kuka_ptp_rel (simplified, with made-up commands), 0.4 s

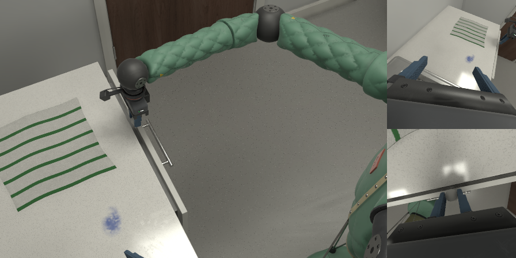R joints 76 29 -72 89 -103 97 12, 863 -71 24, 3 4 -100, 71 -71 0, 28. L joints 14 72 11 125 -100 67 5, 681 476 246, 74 -34 -58, -46 -88 -7, 110. Torso joints 623. Camera 348 858 1491, 19 -53 -82, -94 -33 0

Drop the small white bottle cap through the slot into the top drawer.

R: PTP_REL {A1 0.90, A2 -2.22, A3 -1.99, A4 -3.48, A5 1.27, A6 4.67, A7 -0.59}
R: GRIP(22.0)
L: PTP_REL {A1 -0.13, A2 0.00, A3 0.22, A4 0.12, A5 -0.04, A6 0.08, A7 0.09}
